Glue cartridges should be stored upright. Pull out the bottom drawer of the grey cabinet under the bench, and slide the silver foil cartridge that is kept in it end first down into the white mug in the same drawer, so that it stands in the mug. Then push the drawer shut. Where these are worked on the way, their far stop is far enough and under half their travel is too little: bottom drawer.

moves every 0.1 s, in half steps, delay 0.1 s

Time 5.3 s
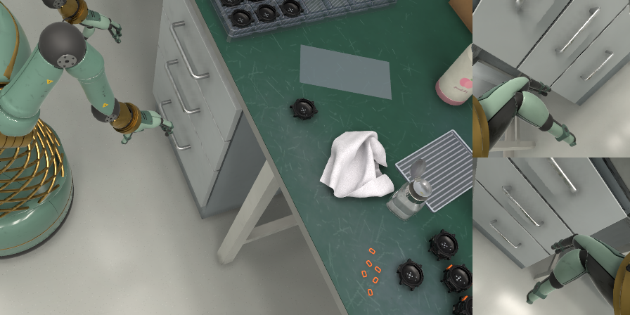C560 R504779409500600500592500540081t513490603i518589604m503590605e466684392 L469790481500600500408500460081t513510603i518411604m503411605e441693479

hold
R500504500 L500504500
R500512500e503514500 L499514499e501514501
R499526499e500528500 L497526500e500528500
R497538500e501540501 L499538501e500538500
R497548500e507546504 L500548500e506548503
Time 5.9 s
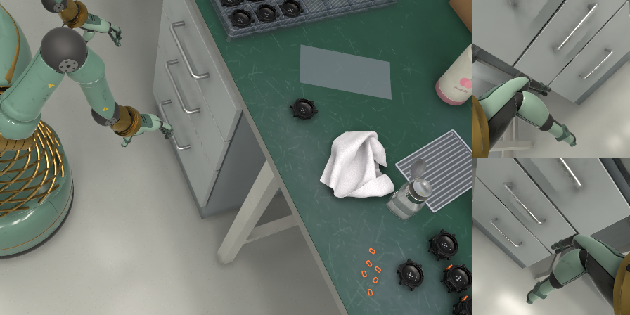C560 R504783409500600500592500540081t513490603i518589604m503590605e466687392 L469794481500600500408500460081t513510603i518411604m503411605e441696479

R500552500e511550506 L499552499e510554504
R500546500e508546503 L497546500e506548503
R499540499e503542500 L499540501e501542501
R497540500e501542501 L500540500e500542500
R499540501e501542501 L500540500e500542500
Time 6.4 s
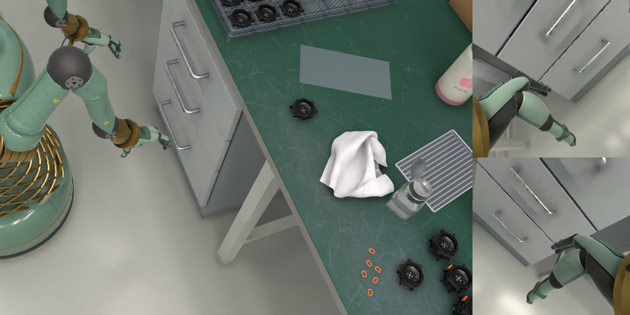C560 R504796409500600500592500540081t513490603i518589604m503590605e468700393 L469807481500600500408500460081t513510603i518411604m503411605e442709480

R500540500e500542500 L499540499e500540500
R499540499e503542500 L499542499e500542500
R499540499e500542500 L500540500e500542500
R499540501e501542501 L499540501e500542500
R499540501e503542500 L499540501e501542501
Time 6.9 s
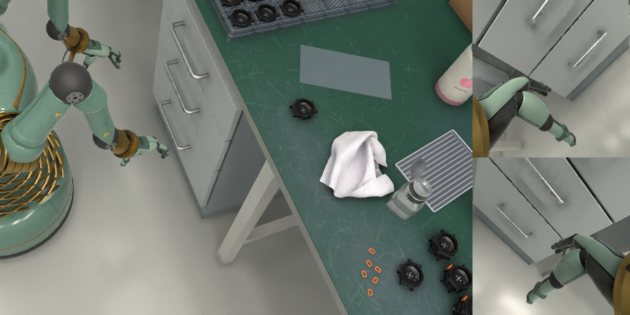C560 R504808409500600500592500540081t513490603i518589604m503590605e468711393 L469819481500600500408500460081t513510603i518411604m503411605e442721480

R500538500e503540500 L499540499e500540500
R499534499e496538499 L499534499e496536499
R499524499e489530494 L500524500e489526494
hold
hold
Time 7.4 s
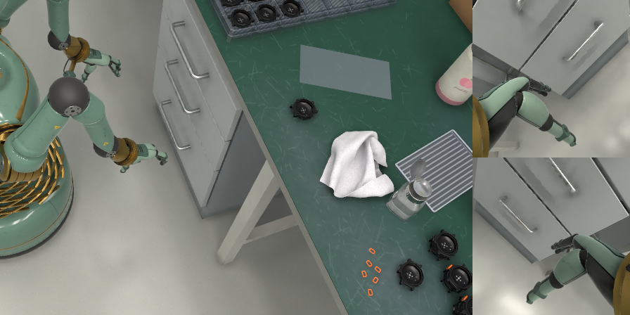C560 R504816409500600500592500540081t513490603i518589604m503590605e466722392 L469827481500600500408500460081t513510603i518411604m503411605e440730479

hold
hold
R500502500
hold
R507512504504500501500 L509490497500504497500
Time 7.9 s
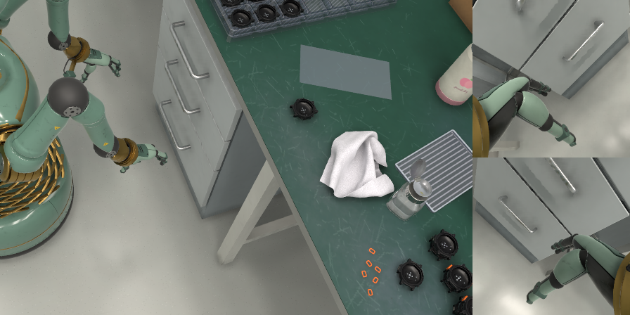C560 R504816409500600500592500540081t513490603i518589604m503590605e466722392 L469827481500600500408500460081t513510603i518411604m503411605e441730479

R517524509510498502500t500501500i500499500m500498500 L520476495500508492500
R522538517514498503500t500504501i500497501 L536460491500512486500
R523550530517498506500t500501501i500498501 L548448487502518482500
R519552548518498505500t500501500m500498500 L553442485502520482500
R510550565517498503500t500501500i500499500m500498500 L551440487500520480500
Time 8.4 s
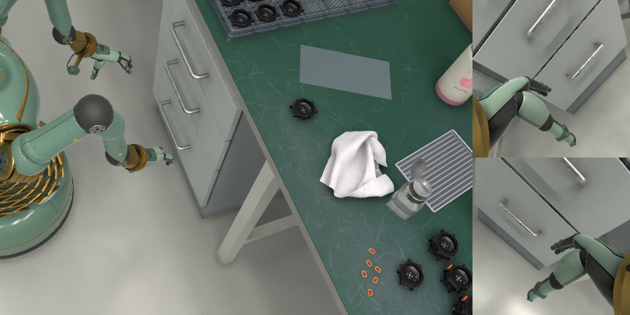C560 R509826415495599511591499541081t513492604i518587605m503588605e478729390 L479817479511599500405510471081t513510603i518411604m503411605e435726479

R496544579513498502500 L543450489500516483500
R484534587511498500500t500502501i500499500m500498500 L533464494500512489500
R480526592508500500500t500504501i500500501 L518480496500506492500
R478520593507502499500t500500501i500503499m500498500
R489510580507502499500t500503501i500502499m500498500
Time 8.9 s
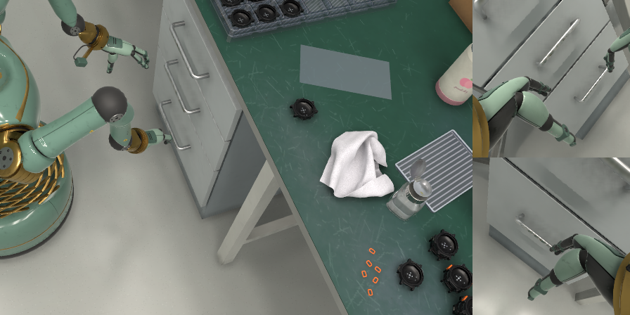C560 R507836438494598521591497542077t513494605i518583606m503585605e483742404 L488807477522598499404521482081t513510603i518411604m503411605e429722479

R503504564507504499500t500514502i500493501m500494500
R520500539507504499500t500503500i500497500m500499500
R534500515507504499500t500509501i500493501m500496500
R538506496506504497500t500493498i500503499m500499500
R534516487504504499500t500499500i500499500m500497500
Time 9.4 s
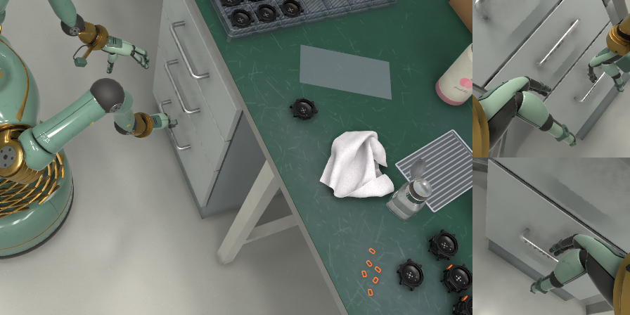C560 R512837450496596527592494538065t513502606i518579606m503581605e481746412 L488807477522598499404521482081t513510603i518411604m503411605e430722480

R523524489t500509500i500494500m500495500
R513532496t500499500i500501500m500499500
R506532500t500497499i500502499m500502500
R503530500i500505499m500503500
R500522500i500502499
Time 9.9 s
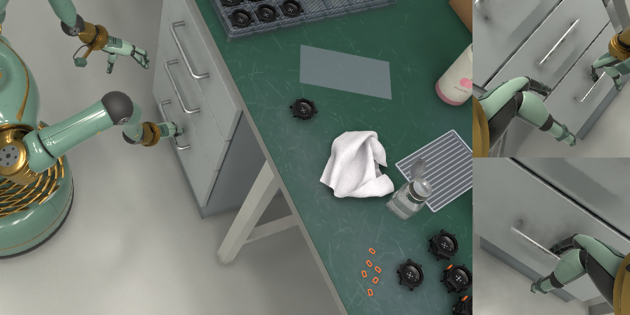C560 R517845449496596528593493537068t513500605i518580606m504580605e487755410 L488807477522598499404521481081t513510603i518411604m503411605e430722480

R500516500
R500508500
hold
hold
hold
R494500497
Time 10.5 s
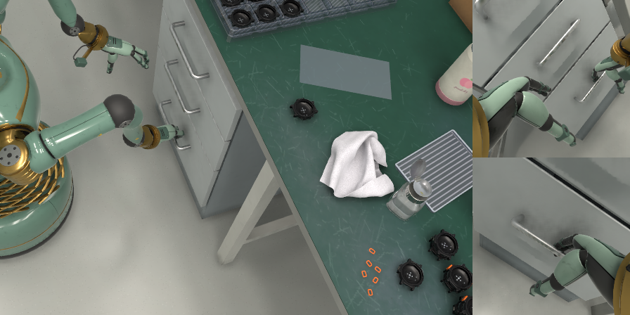C560 R517848449497596528593493537070t513498605i518581605m503581605e487757410 L488807477522598499404521481081t513510603i518411604m503411605e430722480

R489500494
R476500490504500501500
R464500485510500504500
R447500476514498509500i500495502
R435500470518498510500i500494502
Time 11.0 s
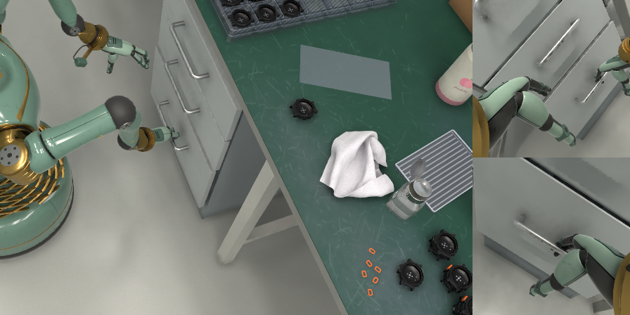C560 R511848446494594532593493536072t513498605i518586604m503581605e489757406 L488807477522598499404521481081t513510603i518411604m503411605e429722480

R424500467522498512500i500492502
R420500466527496513500i499491502
R419500464528496515500i499491502
R419500464527496516500i499492501
R417500463527496516500i499492501
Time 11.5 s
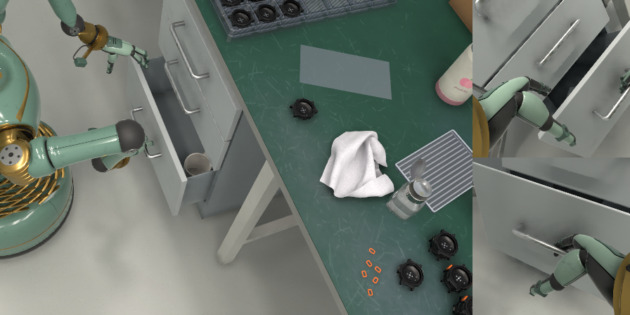C560 R490847438483584552593495538071t513498605i518582605m504581605e495765394 L488807477522598499404522482081t513510603i518411604m503411605e429722480

R417500463527498516500
R419500464525498515500
R421500467527496513500
R428500469524496513500
R437500472520498512500
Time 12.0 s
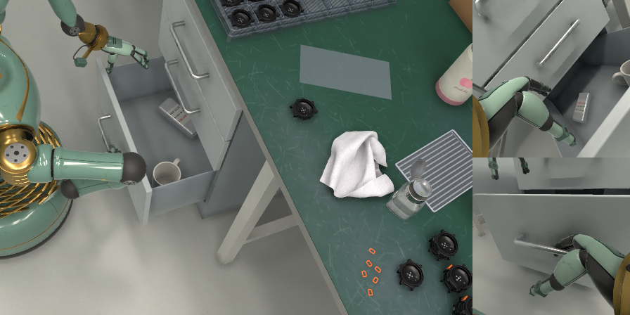C560 R469846429472566570592498539070t513498605i517580605m504581605e496783384 L488807477522598499404521482081t513510603i518411604m503411605e429723480

R451500478517498509500
R464500482513498507500i500496501
R476500490508498506500
R485500493i500497500
R492500497503500500500i500497500
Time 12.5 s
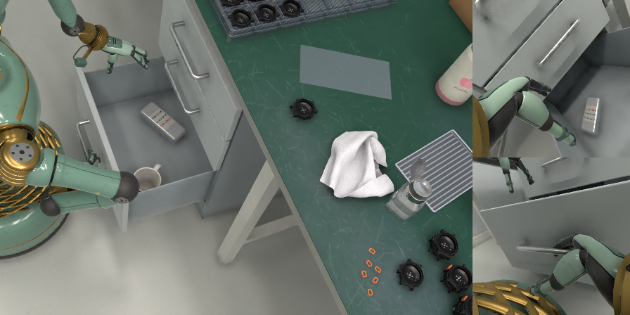C560 R459845425466555577591500540069t513498605i517579606m504581605e494791381 L488807477522598499404521482081t513510603i518411604m503411605e430723480

Ri500497500
Ri500498500
hold
L501502499
Ri501499501 L509516492499496501500
L517532486494488503500
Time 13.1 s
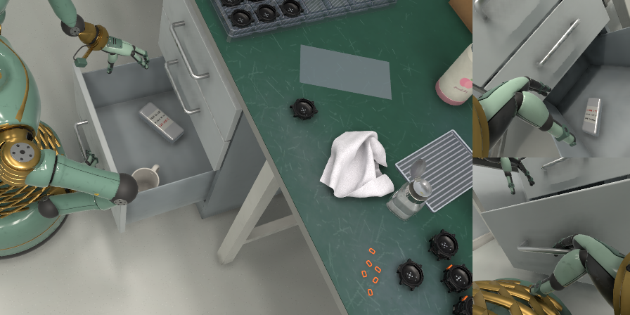C560 R458845425466554577591499540069t513498605i517580605m504581605e493793380 L488807476522598499404521482081t513510603i518411604m503411605e430723480

L527552485491480503500
L536568488489474503500
L542578498486472503500
L542582509484472501500
L541582519484470501500
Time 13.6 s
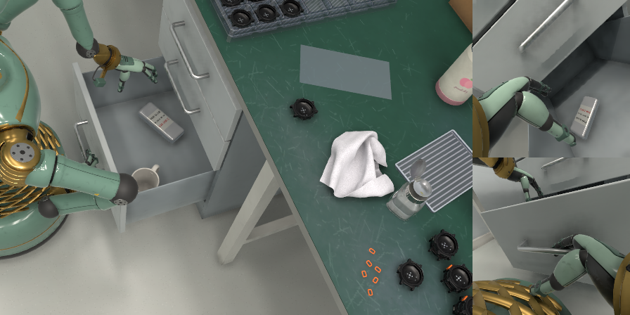C560 R458845425466554577592499540070t513498605i518581606m504581605e493792380 L497823474519598494409516462081t513510603i518411604m503411605e446734475

L538582525483470500500
L533580526484470498500
Ri499498500 L528578526486470500500
L522574523486470500500
L517568517486472500500
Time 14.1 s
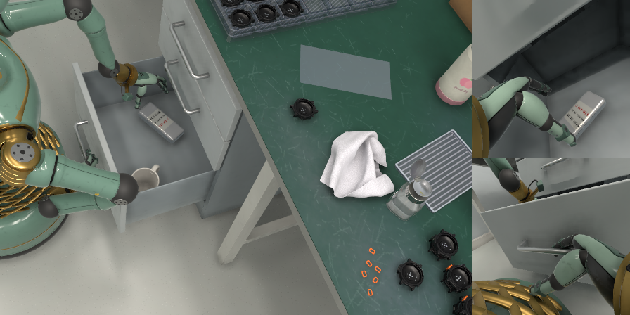C560 R458845425466554577592499540070t513498605i518580606m504581605e493793380 L507846479521597485423507436081t513510603i518411604m503411605e457756478

Ri500499500 L511554512489478500500
L507538507492484500500
L501520504496490499500
Ri500499500
hold
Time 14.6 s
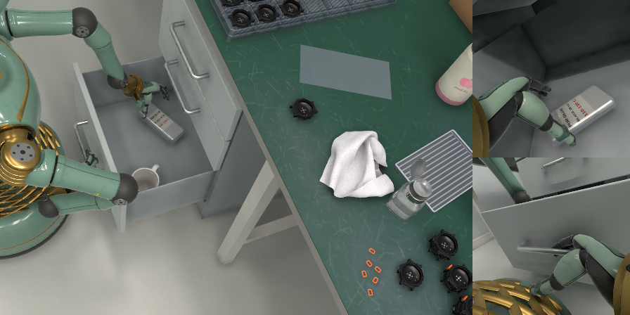C560 R458845425466554577591499540070t513498605i518580605m504581605e493793380 L510859481524595480437500423081t513510603i518411604m503411605e459770478

hold
hold
L499510501t500499500i500501500
L496522501t500498501i500502501m500503500
Ri500499500 L493530504t500493502i500504501
Ri500499500 L494536506t500497501m500504500
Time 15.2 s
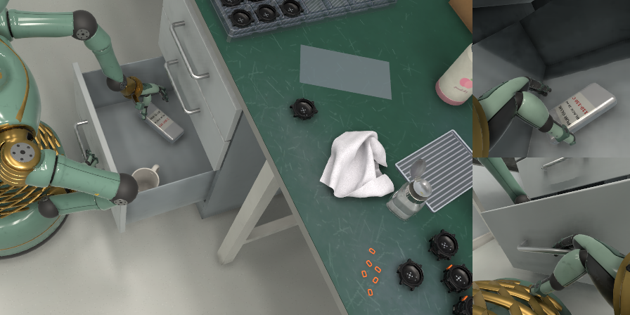C560 R458845425466554577591499540070t513498605i518580605m504581605e493793380 L509862482524595480437500422081t513509604i518412605m503412605e459772478

Ri501500500 L493540504
Ri500501500 L494536503m500501500
L496526504t500496501i500503501m500501500
L497518503t500499500i500501500m500501500
L499510501
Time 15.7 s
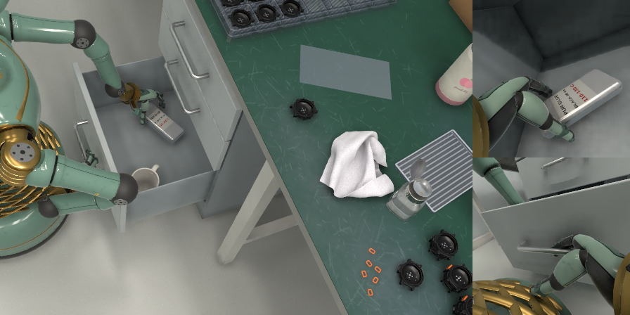C560 R458845425466554577591499540070t513498605i518581605m504581605e493793380 L508871483524595480437500422077t513505605i518416606m504415605e458781479

Lt500502499i500499499
hold
Lt500497500i500503500m500504500
Lt500495500i500506500m500505500
Lt500494500m500505500
Lt500495500i500505500m500505500
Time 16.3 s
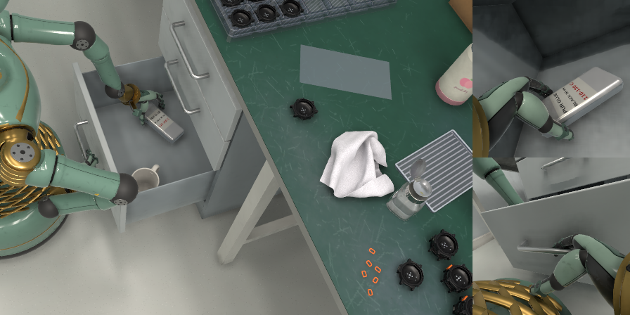C560 R458845425466554577591499540070t513498605i518581605m504581605e493793380 L508872483525595480437500422070t513502605i518421605m504419605e458783479

Lt500495500i500505500m500505500
Lt500495500i500505500m500505500
Lt500495500i500505500m500505500
Lt500495500i500505500m500505500
Lt500501500i500501500m500505500
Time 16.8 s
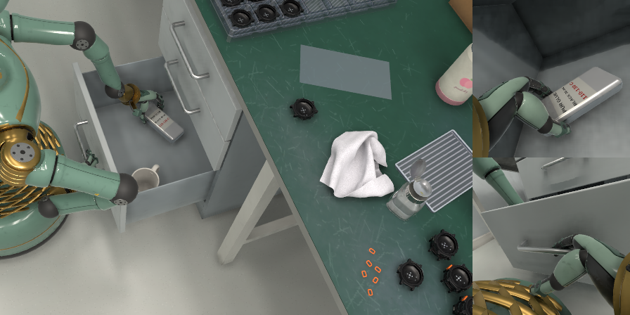C560 R458845425466554577591499540070t513498605i518581605m504581605e493793380 L508872483525595480437500422057t513496604i518427605m504427605e458783479

Lt500496500i500503500m500501500
Lt500485500i500509500m500503500
Lt501474497i500514499m500505499
Lt501473497i500516499m500508499
Lt502474496i499518498m500510498
Lt502475496i499519498
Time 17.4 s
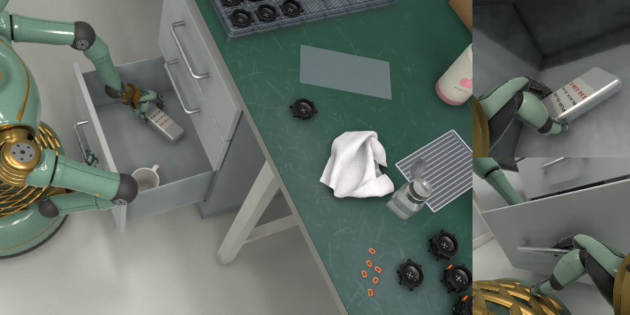C560 R458845425466554577591499540070t513498605i518581605m504581605e493793380 L508872483525595480437500422052t513493605i518428605m504427605e458783479

hold
hold
L501486496501506499500
L506474492504512496500
L509464489509520495500
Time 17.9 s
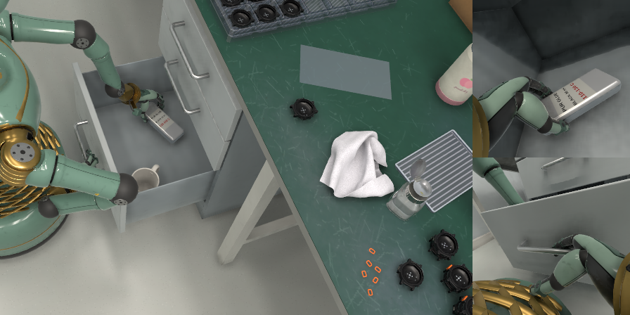C560 R458845425466554577591499540070t513498605i518581605m504581605e493793380 L509870482525595480435501424052t513493605i518429605m503428605e458782479

L512460489511528492500
L510460487512530489500
L510462487512530486500
L509462486513532485500
L507464485514532483500
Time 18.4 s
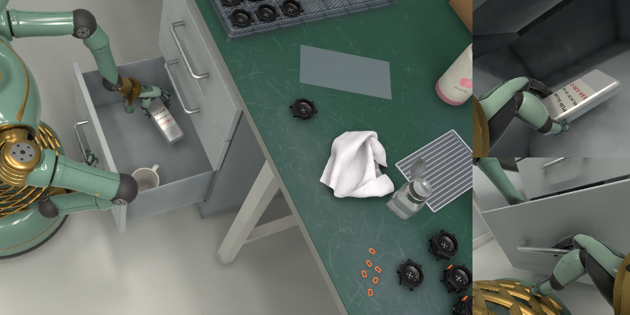C560 R458845425466554577591499540070t513498605i518581605m504581605e493793380 L512859479529594484418516445052t513493605i517429605m503428605e458774481

L507466482514532483500
L507466479514530483500
L508466476513530485500
L506466475513530485500
L505468473513530482500
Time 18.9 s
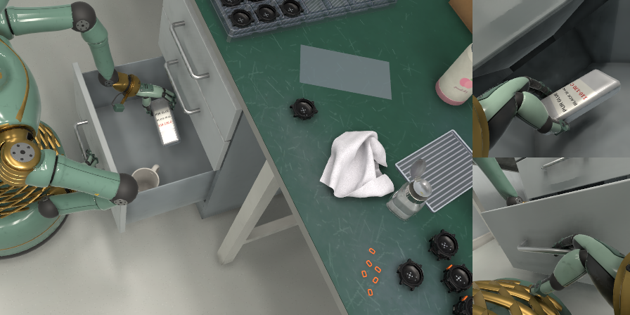C560 R458845425466554577591499540070t513498605i518581605m504581605e493793380 L515849473540591487410537478052t513493605i517429605m503428605e458768482

L506468472513532482500
L505470470513530482500
L503470469512530480500
L503470466512530480500
L503472466513530479500
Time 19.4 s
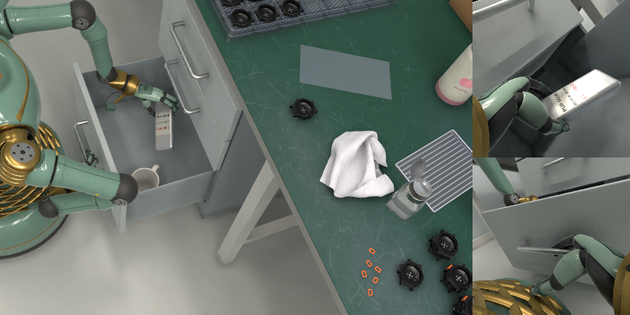C560 R458845425466554577591499540070t513498605i518581605m504581605e493793380 L517840464552584485416553510052t513493605i517429605m503428605e458766481

L502472468513530479500
L501472466512528480500
L501474463513528479500
L501476463513528479500
L499476465513528479500e500500497
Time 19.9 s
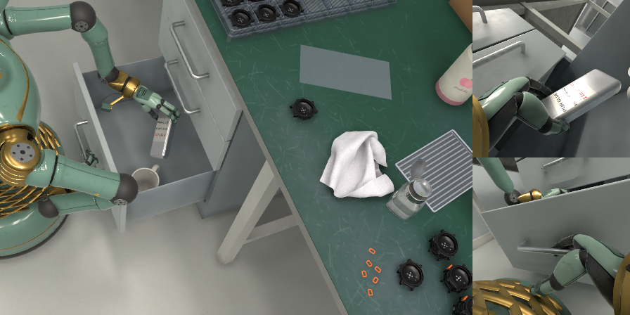C560 R458845425466554577591499540070t513498605i518581605m504581605e493793380 L518833454563575480434565538052t513493605i518429605m503428605e458764478

L499476465513528479500e498502507
L499478465513528479500e500504503
L498480463513528476500e501506496
L496480462513528476500e501508499
L495480463515526478500e501506499
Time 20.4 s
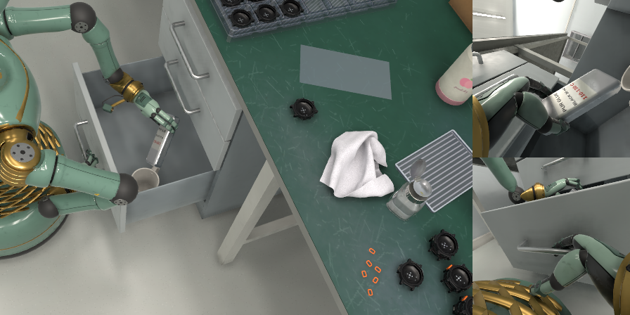C560 R458845425466554577592499540070t513498605i518581605m504581605e493793380 L518827445571565472459569560052t513493605i518429605m503428605e458764478

L496482465515526478500e500504500
L495484463513526476500e500508503
L494484465513526476500e501508496
L494484465516526476500e502504493
L492486466516524476500e503508494
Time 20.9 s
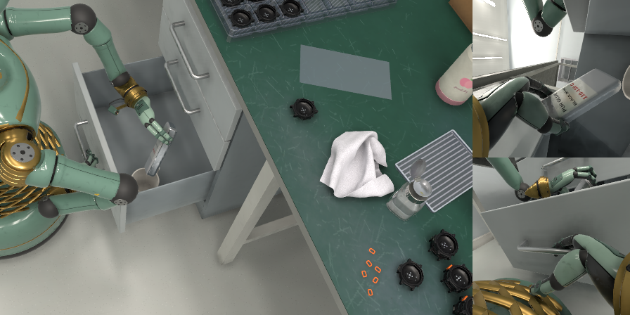C560 R458845425466554577591499540070t513498605i518581605m504581605e493793380 L517822433576553462495563577052t513493605i518429605m503428605e459765477

L491488467515524475500e500508503
L491492467516524476500e501508496
L491494470517522475500e502506493
L486496471517522475500e501506496
L486498474519520476500e501504496
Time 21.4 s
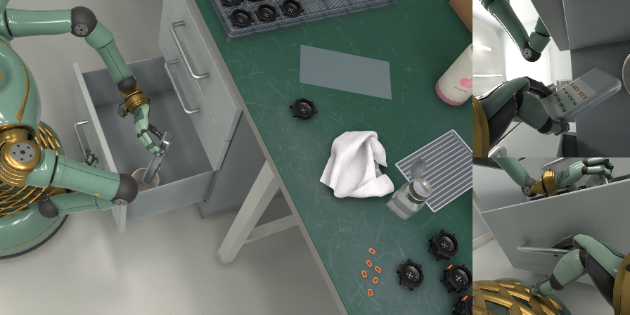C560 R458845425466554577591499540070t513498605i518581605m504581605e493792380 L515819424578541453526548584052t513493605i518429605m503428605e459766476

L485502476520520478500e501504496
L483502477520520475500e500500494
L483502483522518476500e502496493
L482504484523518478500e499492499
L479504487524516476500e499488499
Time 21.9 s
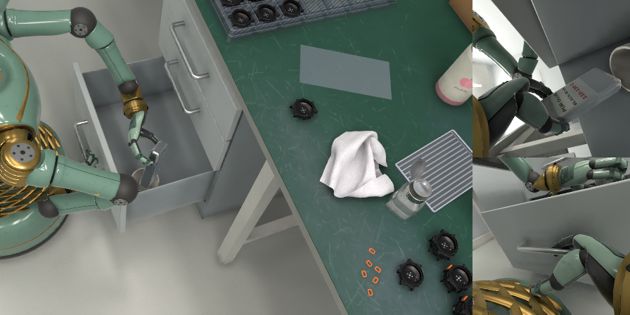C560 R458845425466554577591499540070t513498605i518581605m504581605e493793380 L511820418577535447547524585052t513493605i518429605m503428605e459766475

L480504491523516478500e497486500
L485502493519512482500e499492504
L489500494513508488500e500496503
L492500497507506493500
hold
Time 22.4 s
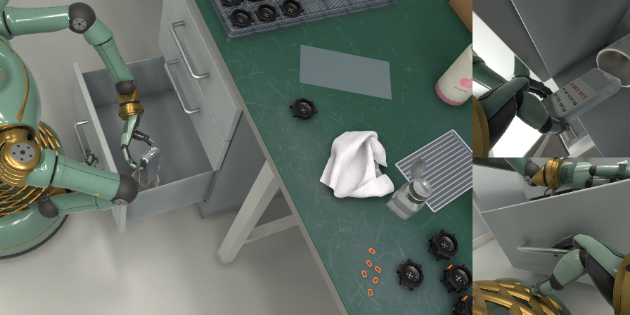C560 R458845425466554577591499540070t513498605i518581605m504581605e493793380 L507821416577532444559500581052t513493605i518429605m503428605e459762476

hold
hold
L496502501501500501500
L494506503
L494512503501498501500
L494518503
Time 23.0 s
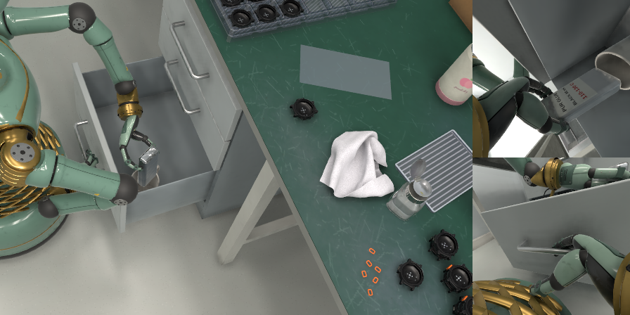C560 R458845425466554577591499540070t513498605i518581605m504581605e493793380 L506822416576533444559500580052t513493605i518429605m503428605e459762475

L496524501501500501500
L497528500
L497532500
L497536500
L497542500
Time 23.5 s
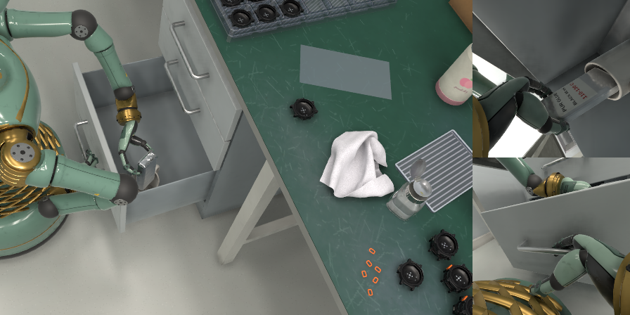C560 R458845425466554577591499540070t513498605i518581605m504581605e493793381 L506830416576534444559500581052t513493605i518429605m503428605e459768475

L499548501499500499500
L499548501
L497544500
L499538501
L499530501
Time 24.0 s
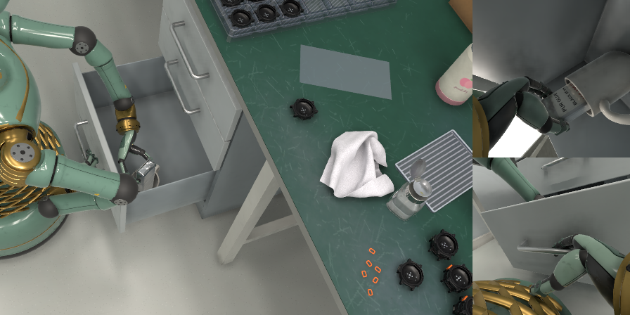C560 R458845425466554577591499540070t513498605i518581605m504581605e493793381 L506843416576533444559500580052t513493605i518429605m503428605e459782472

L497518500
L499510501i500517498m500508500
L499504501
hold
hold
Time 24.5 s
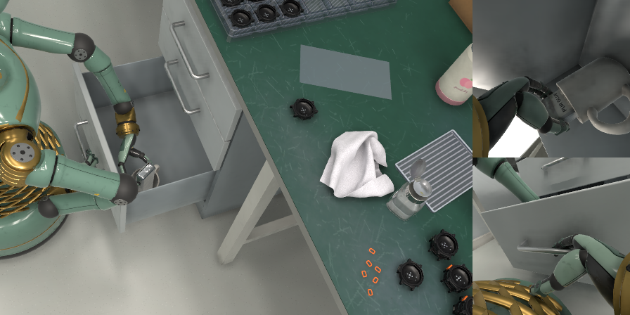C560 R458845425466554577591499540070t513498605i518581605m504581605e493793380 L506846416576533444559500581052t513493605i518429605m503428606e458785472

Lt501481498i500513499m500506500
Lt500493500i500504500m500502500
Lt500501500i500499500m500499500
Lt500502500i500498500m500498500
L499500499t500503500i500497500m500497500
Lt500503500i500496500m500496500
Lt500512500i500488500m500489500
Lm500489499
Lt500508499
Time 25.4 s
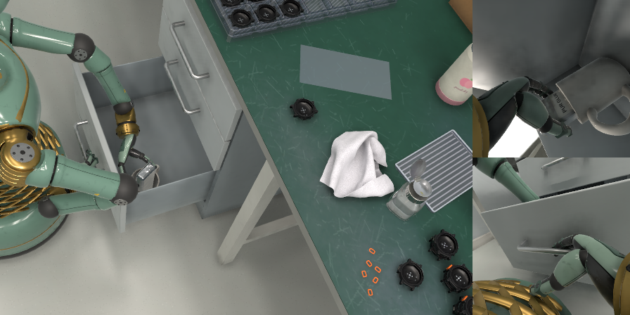C560 R458845425466554577591499540070t513498605i518581605m504581605e493793381 L506846416576533444559500581071t513503605i518418606m503420606e458785471

hold
L499498501i500499500m500498500
L499486501t500501500
L499472501t500502499i500498499m500497500
L497458503m500498500
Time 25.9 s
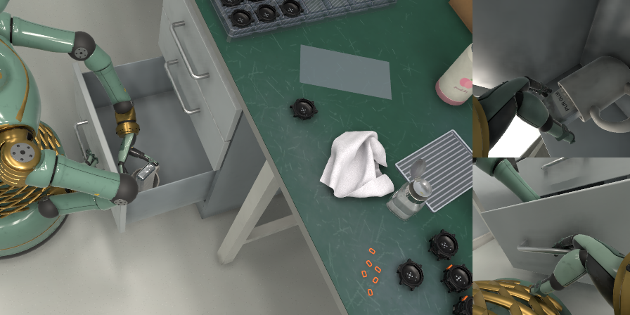C560 R458845425466554577591499540070t513498605i518581605m504581605e493793380 L506843416576533444559500581081t513508604i518414605m503413605e459782472

L498444507t500502499i500497499m500498500
L495436518
L489432532500500500500e494432534
L486430552500498500500e486434546
L483432566499498499500e479434545
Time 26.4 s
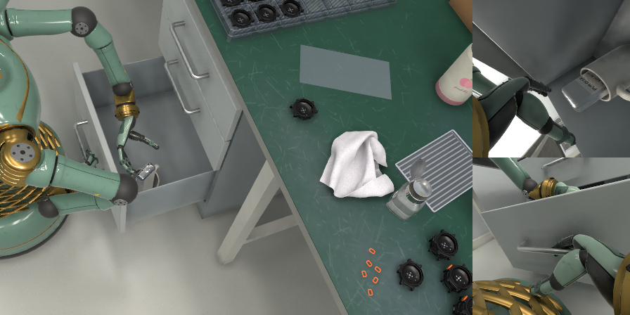C560 R458845425466554577591499540070t513498605i518581605m504581605e493793380 L504828422576534445559499581081t513510603i518412605m503411605e459768477

L480436575499498499500e474440545
L479438582500498500500
L479442584499498501500
L479446587499496501500
L477450589
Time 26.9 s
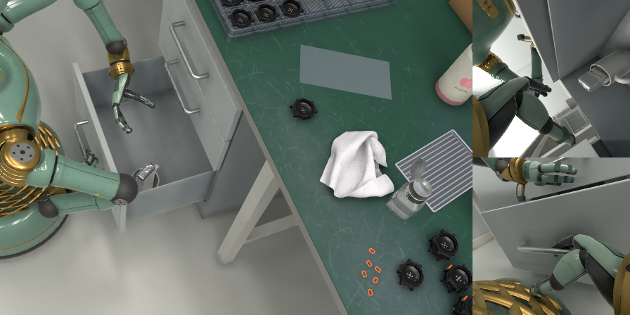C560 R458845425466554577591499540070t513498605i518581605m504581605e493793380 L498809446578534448556500583081t513510603i518412605m503411605e448747492

L477452589499498499500
L479454584500496500500
L482458576
L485466559500498500500
L489476544
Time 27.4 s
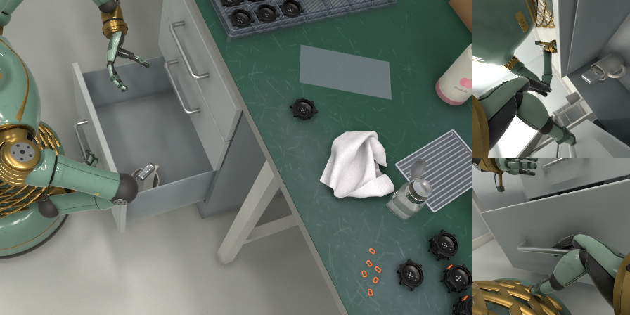C560 R458845425466554577591499540070t513498605i518581605m504581605e493793380 L493798466579533449554500584081t513510603i518412605m503411605e439740498

L494488523
hold
L499500501
hold
L500500500
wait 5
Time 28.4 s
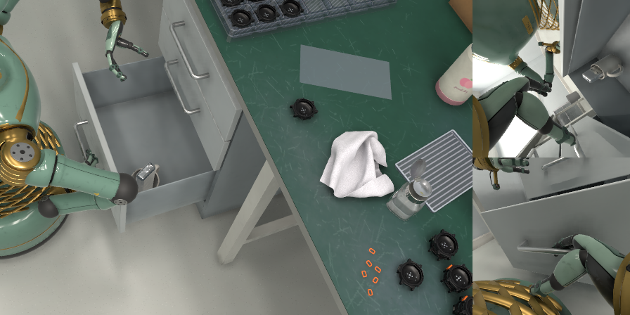C560 R458845425466554577591499540070t513498605i518581605m504581605e493793380 L492796470580533450553500585081t513510603i518412605m503411605e436739499

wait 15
R504500501
R508500503
R517500506499500499500
R527500510494500497500
R541500519490502496500
R553500524486502491500
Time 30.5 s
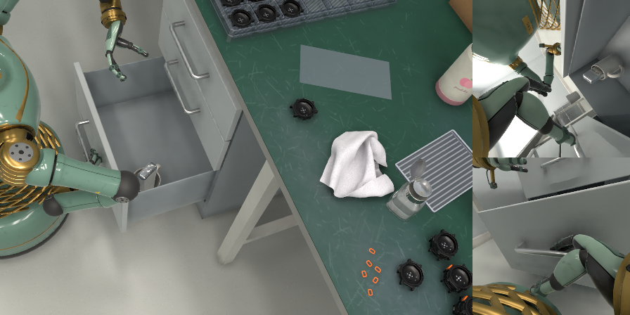C560 R463846426467556576592499540069t513498605i518581605m503579606e495787382 L492796470580533450553500585081t513510603i518412605m503411605e436739499

R565500530480502488500e512434536
R574500534475502485500m500503499e506428541
R579500535471502484500m500504499
R581498536471504484500m501505499
R581498536472504482500
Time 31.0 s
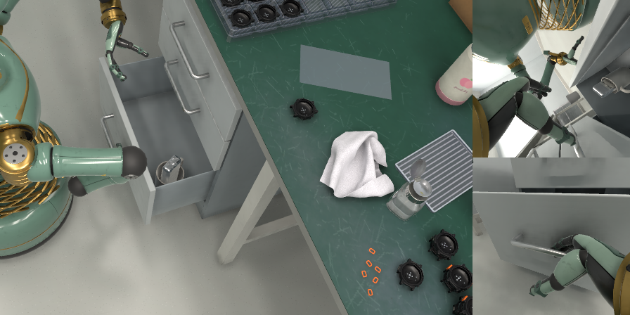C560 R479847434475573564592498539069t513498605i518581605m503578605e497772390 L492796470580533450553500585081t513510603i518412605m503411605e436739499

R581498536472502482500m501505499
R579498535471502484500m501505499
R577498534471502484500
R576498533473502484500
R570498530478502485500
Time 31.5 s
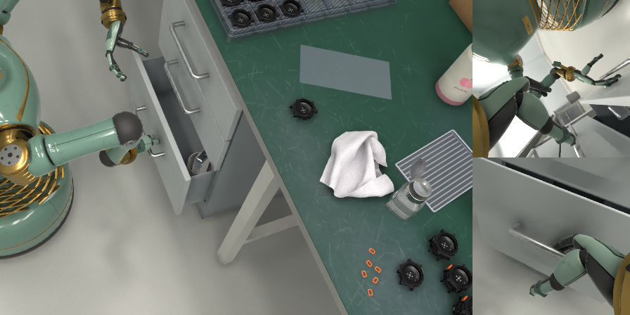C560 R501848443488590542593495537070t513498605i518581605m504581605e492759402 L492796470580533450553500585081t513510603i518412605m503411605e436739499

R558498525483502488500
R546500519487502493500m500503500
R534500515
R524498510497500497500m500502500
R517498506
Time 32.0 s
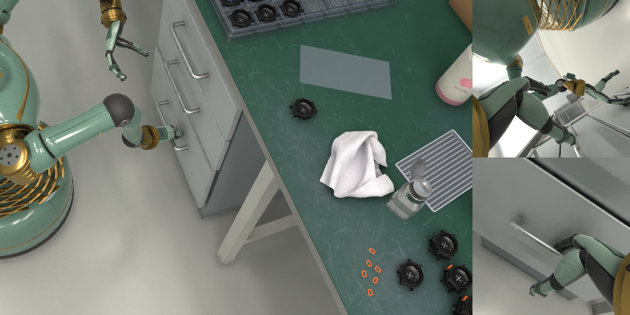C560 R517848449496596529593493536071t513498605i518581605m504583605e487758410 L492796470580533450553500585081t513510603i518412605m503411605e436739499

R511500503m500501500
R508500503
Rm500506499
Rm500507498
Rm500508498
